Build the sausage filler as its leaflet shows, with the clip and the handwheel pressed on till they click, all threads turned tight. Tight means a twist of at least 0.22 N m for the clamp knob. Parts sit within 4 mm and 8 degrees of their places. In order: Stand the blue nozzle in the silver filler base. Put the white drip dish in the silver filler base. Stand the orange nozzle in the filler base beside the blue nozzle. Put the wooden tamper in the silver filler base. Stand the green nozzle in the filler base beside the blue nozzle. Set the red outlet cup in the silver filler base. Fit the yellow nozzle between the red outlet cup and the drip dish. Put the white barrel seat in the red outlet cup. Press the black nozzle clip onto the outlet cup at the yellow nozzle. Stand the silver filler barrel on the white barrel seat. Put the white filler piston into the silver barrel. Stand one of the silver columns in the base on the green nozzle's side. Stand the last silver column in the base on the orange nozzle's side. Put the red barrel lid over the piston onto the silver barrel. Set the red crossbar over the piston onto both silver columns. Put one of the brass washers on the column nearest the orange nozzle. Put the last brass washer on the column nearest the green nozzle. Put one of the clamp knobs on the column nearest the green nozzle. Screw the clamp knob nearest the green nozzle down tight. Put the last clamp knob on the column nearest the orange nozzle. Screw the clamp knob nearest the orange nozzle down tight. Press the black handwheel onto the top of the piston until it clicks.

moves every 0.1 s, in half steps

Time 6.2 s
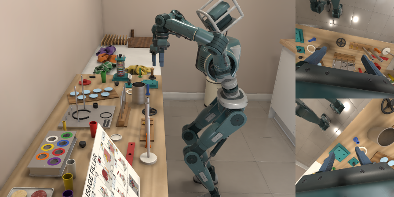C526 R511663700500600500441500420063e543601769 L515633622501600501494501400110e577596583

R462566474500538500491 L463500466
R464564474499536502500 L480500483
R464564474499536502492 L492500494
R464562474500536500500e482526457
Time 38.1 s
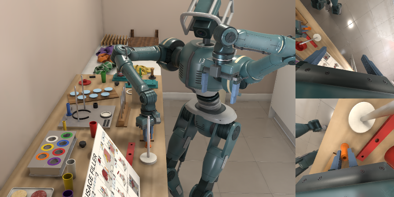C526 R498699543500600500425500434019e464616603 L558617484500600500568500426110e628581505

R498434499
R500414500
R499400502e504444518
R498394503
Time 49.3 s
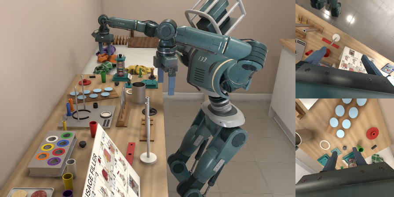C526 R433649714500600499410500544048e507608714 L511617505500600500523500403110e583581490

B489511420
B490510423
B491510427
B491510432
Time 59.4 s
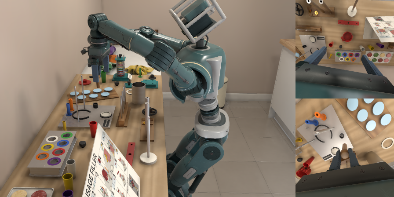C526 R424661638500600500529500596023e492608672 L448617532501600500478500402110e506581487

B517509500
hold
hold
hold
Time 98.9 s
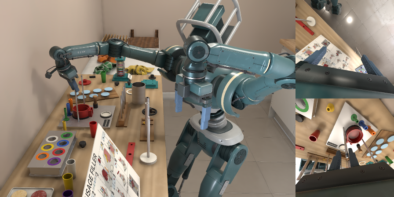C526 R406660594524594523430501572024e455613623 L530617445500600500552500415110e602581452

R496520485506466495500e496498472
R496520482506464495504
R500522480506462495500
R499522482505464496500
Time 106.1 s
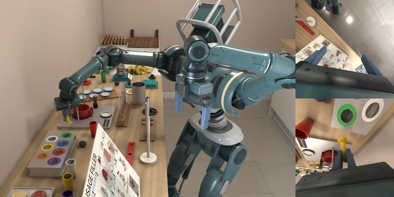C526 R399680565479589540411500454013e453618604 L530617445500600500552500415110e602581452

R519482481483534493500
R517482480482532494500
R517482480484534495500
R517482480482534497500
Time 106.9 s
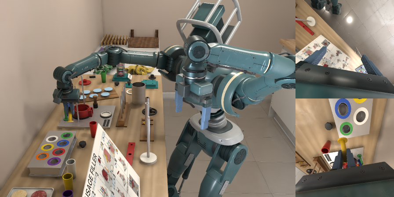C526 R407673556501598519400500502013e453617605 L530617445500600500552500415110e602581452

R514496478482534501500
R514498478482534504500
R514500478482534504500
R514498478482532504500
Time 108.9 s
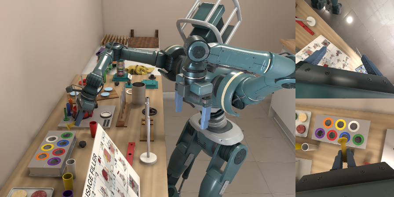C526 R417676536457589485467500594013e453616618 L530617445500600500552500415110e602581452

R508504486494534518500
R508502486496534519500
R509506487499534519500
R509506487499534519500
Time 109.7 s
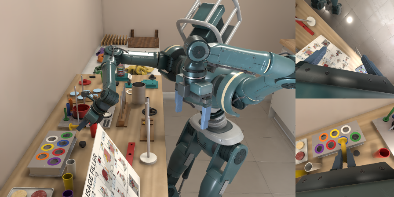C526 R421677530432573511516500599013e454616596 L530617445500600500552500415110e602581452

R508502493502520511500
R505502496501514506500
hold
R501502498502502501500
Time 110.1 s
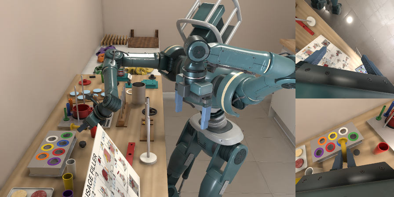C526 R422678529430569519527500596013e456618590 L530617445500600500552500415110e602581452

hold
hold
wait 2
R500500500500502500500
hold
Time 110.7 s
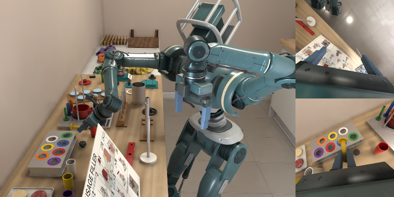C526 R422678529430568520528500596013e456618590 L530617445500600500552500415110e602581452

hold
hold
B496500500
B483500500
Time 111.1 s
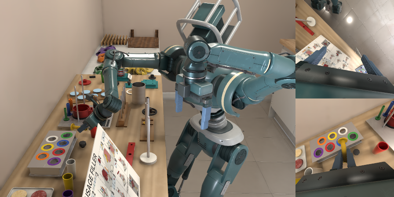C526 R423678529430568521528500596013e456618590 L530617445500600500552500415110e602581453

B468500499
B458500499
B457501500
B466501500
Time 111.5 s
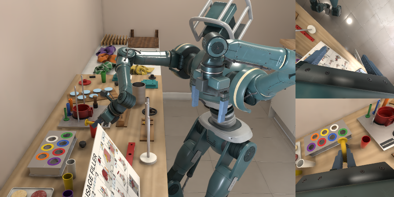C526 R438678539430568520528500596013e470618598 L546616455500600500552500415110e616581461

B483500500
hold
hold
hold
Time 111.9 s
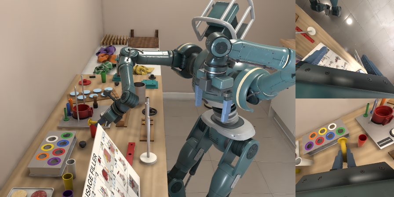C526 R440678540430568521528500596013e473618600 L547617455500600500552500415110e619581463

hold
hold
hold
R500514500
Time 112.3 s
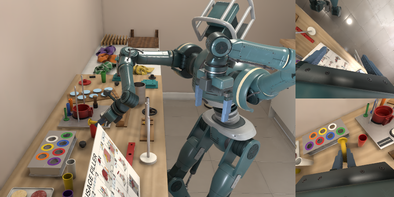C526 R440678540430568520528500596013e473618600 L547617455500600500552500415110e619581463

R500530500
R500552500
R500566500
R500574500
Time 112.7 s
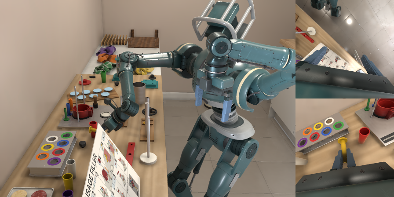C526 R440690540430568521528500596013e473624599 L547617455500600500552500415110e619581463

R500570500502500501500
R502556501
R503534500
R500516500
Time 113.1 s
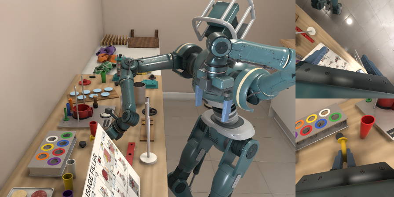C526 R440700540430568521528499596013e474631596 L547617455500600500552500415110e619581463

hold
hold
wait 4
R500498497
hold
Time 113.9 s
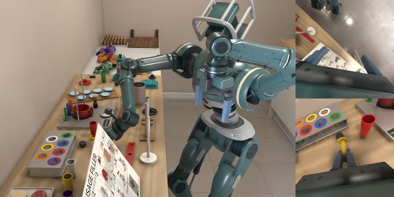C526 R440700540430568521528499596013e474631596 L547617455500600500552500415110e619581463

R500500500
hold
hold
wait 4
R500510500
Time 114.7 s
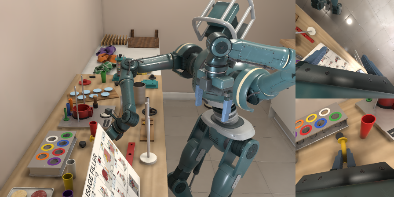C526 R440700540430568521528499596013e474631596 L547617455500600500552500415110e619581463

R500522500500500497500
R501526498
R500524500
R500514500
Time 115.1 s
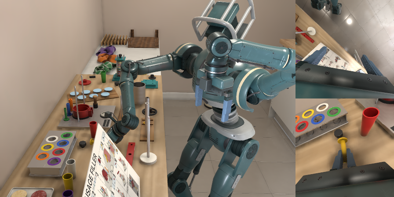C526 R440705540430569521528499596013e475634595 L547617455500600500552500415110e619581463

hold
hold
R500500500
R500504500
R500506500
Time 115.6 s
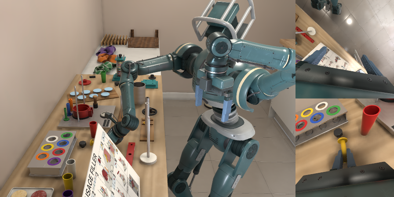C526 R440706540430569521528499596013e475635595 L547617455500600500552500415110e619581463

R500508500
R500508500
R500508500
R500506500
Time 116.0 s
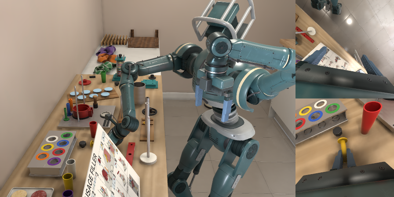C526 R440708540430569521528499596013e475636595 L547617455500600500552500415110e619581463

R500506500
R500508500
R500500500
hold
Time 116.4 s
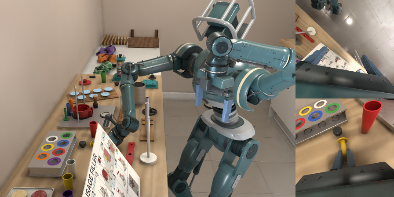C526 R440708540430568521528499596013e475636595 L547617455500600500552500415110e619581463

hold
hold
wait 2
R498500499
R498498499500500500525
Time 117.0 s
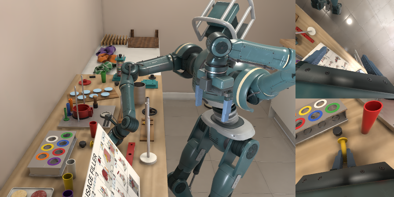C526 R440708540430569521528499596013e475636595 L547617455500600500552500415110e619581463

hold
hold
hold
hold
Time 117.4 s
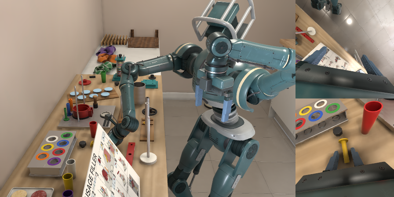C526 R440708540430569521528499596038e475636595 L547617455500600500552500415110e619581463

hold
R500500500498500499500
R500498500496500495500
R500496500495500489500
R499494502495500479500
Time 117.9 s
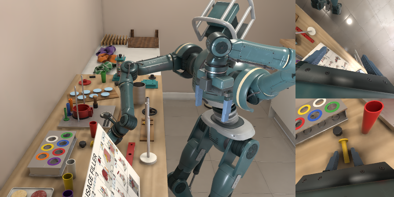C526 R440707540435573519528500596038e474635596 L547617455500600500552500415110e619581463

R499492502492500470500
R499490502489500465500
R500492500489500465500
R500492500489500465500
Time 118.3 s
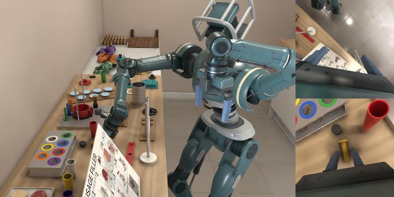C526 R440705540455588513528500596038e472633603 L547617455500600500552500415110e619581463

R500494500490500463500
R501494498489500465500
R501494498491500469500
R500496500494500478500
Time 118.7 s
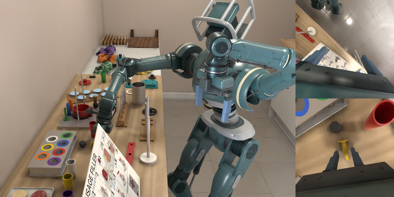C526 R440704539478597506528500596038e471634607 L547617455500600500552500415110e619581463

R500498500495500486500
R500498500498500493500
R500498500500500497500
hold
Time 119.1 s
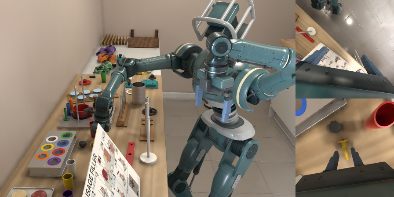C526 R440704540483598505528500596038e471634607 L547617455500600500552500415110e619581463

hold
R500500500500500500500
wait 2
R502512501500502500500
R503524502
R503528502501502498500
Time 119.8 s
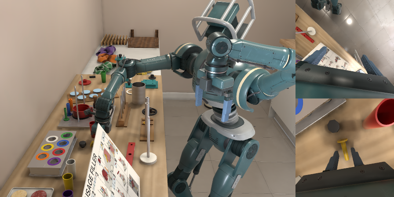C526 R440706540483598505529500596038e471636607 L547617455500600500552500415110e619581463

R502522501
R501512498
R500504500
hold
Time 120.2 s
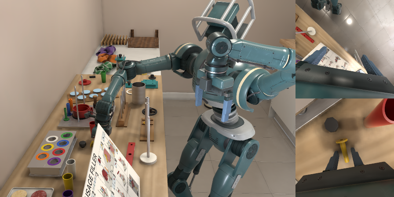C526 R440709540484599505529500596038e472637606 L547617455500600500552500415110e619581463

R500500500500500500462
hold
hold
hold
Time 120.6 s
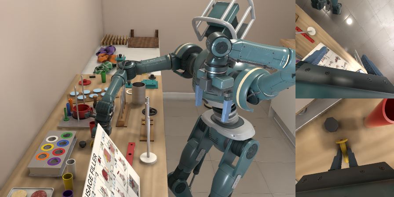C526 R440709540484599505529500596014e472637606 L547617455500600500552500415110e619581463

hold
hold
hold
hold
R500484500
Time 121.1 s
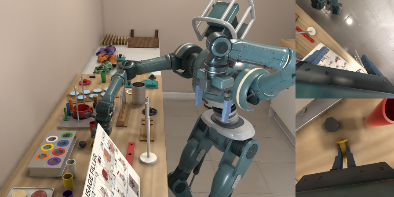C526 R440709540484599505529500596012e472637606 L547617455500600500552500415110e619581463

R500464503
R499438509
R497422518500498500500
R493414537500496497500
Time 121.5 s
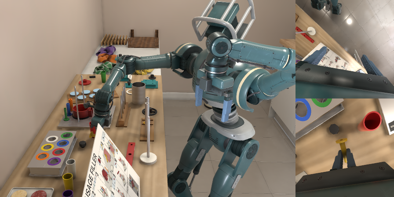C526 R440695543484599505528500596012e471631610 L547617455500600500552500415110e619581463

R490416555500494497500
R490432562500494497500
R490448562500494497500
R490466562501494496500
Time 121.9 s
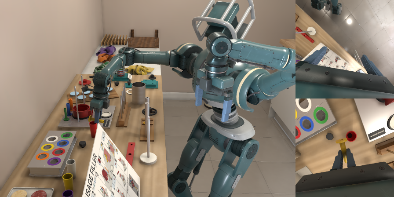C526 R438681556485599503524500597012e470625623 L547617455500600500552500415110e619581463

R488474568501492496500
R487486582501490496500e510492574
R485494595499490494500e516492583
R483498601499490494500
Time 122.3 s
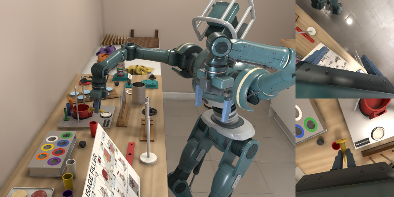C526 R435679574489599502517500599012e472623639 L547617455500600500552500415110e619581463

R482500603499490494500
R482500603499490494500
R483504601501488496500
R484514603501488496500
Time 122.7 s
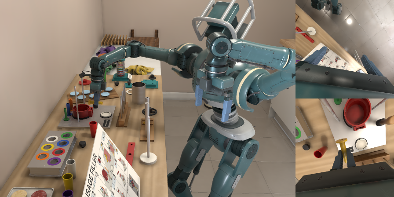C526 R431679596492600500508500600012e478624656 L547617455500600500552500415110e619581463

R484526600501490496500
R485538581501492496500
R489544559500494497500
R495544534
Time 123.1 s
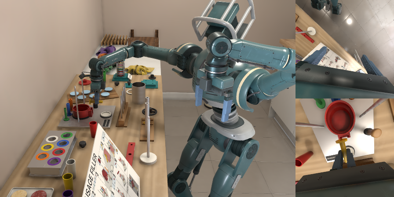C526 R428687612495600500503500600012e483627665 L547617455500600500552500415110e619581463

R498534513
R499520502
hold
hold
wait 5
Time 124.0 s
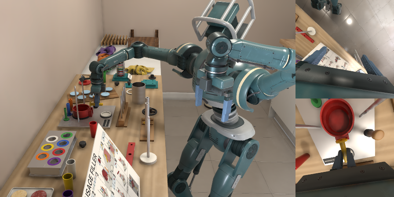C526 R428691613495600500503500600012e484628666 L547617455500600500552500415110e619581463

hold
R500502500
R502506501
R502512501501498498500
R502512501
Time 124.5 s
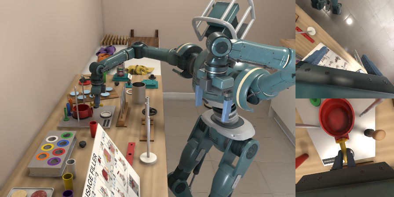C526 R428693613496600500502500600012e484629666 L547617455500600500552500415110e619581463

R501512498
R500510500
R500510500
R502510501
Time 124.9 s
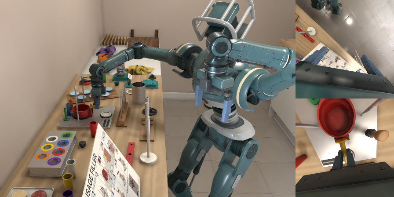C526 R429695613495600500502500600012e484629666 L547617455500600500552500415110e619581463

R500512500
R500512500
R500512500
R500510500
